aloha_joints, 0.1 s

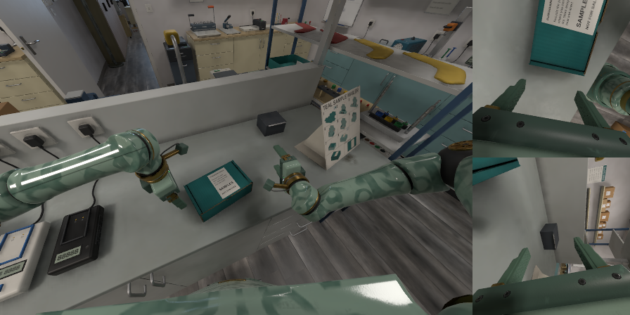R joints 80 47 -124 124 0 -93 49, 489 -188 139, 96 11 -25, 23 14 96, 80. L joints 65 46 -71 125 105 -112 50, 378 158 139, 8 -10 -99, -87 -49 -2, 90. Torso joints 400. Base. Head -5 49. Camera 124 -7 575, 66 -5 -75, -8 -100 0
[1.129, 0.806, -1.244, 2.183, 1.837, -1.950, 0.867, 0.82, 1.389, 0.821, -2.173, 2.159, -0.009, -1.618, 0.847, 0.73, 0.400, 0.000, 0.000, 0.000, -0.083, 0.849]

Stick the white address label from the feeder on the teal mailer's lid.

[1.042, 1.030, -1.166, 2.299, 1.821, -1.838, 0.714, 0.82, 1.388, 0.822, -2.173, 2.158, -0.009, -1.618, 0.848, 0.73, 0.400, 0.000, 0.000, 0.000, -0.081, 0.849]
